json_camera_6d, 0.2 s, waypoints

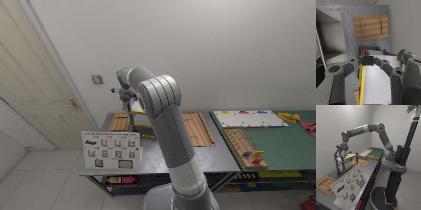R -235 4 832, -17 61 77, 15 -76 63, 29, tips 0 -28 176, 30 95 176, 0 24 178, -30 95 176. Base. Camera 906, 0 -77 -64
{"arm": {"position": [-0.235, 0.004, 0.832], "rotation": [-0.973, -0.226, -0.041, 0.149, -0.758, 0.635], "gripper": 0.029, "thumb": [0.000, -0.028, 0.176], "index": [0.030, 0.095, 0.176], "middle": [0.000, 0.024, 0.178], "ring": [-0.030, 0.095, 0.176]}, "base": [0.000, 0.000, 0.000]}

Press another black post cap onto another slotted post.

{"arm": {"position": [-0.231, 0.007, 0.838], "rotation": [-0.973, -0.228, -0.043, 0.150, -0.759, 0.634], "gripper": 0.014, "thumb": [0.000, -0.024, 0.174], "index": [0.030, 0.095, 0.176], "middle": [0.000, 0.016, 0.176], "ring": [-0.030, 0.094, 0.176]}, "base": [0.000, 0.000, 0.000]}
